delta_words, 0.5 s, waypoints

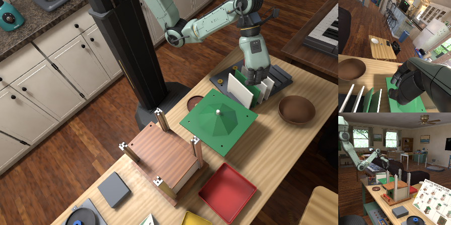R 219 651 524, 0 100 4, 14 4 -99, 15, tips 20 40 147, 27 73 149, 5 75 149, -16 78 145. Base. Camera 915, -15 85 51, 98 18 0

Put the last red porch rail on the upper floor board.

R right 91 down 62 away 151 tipnear 3 ccw 13 tipright 3 open 7t499496501i500503501m500502501r500501500 B500500500
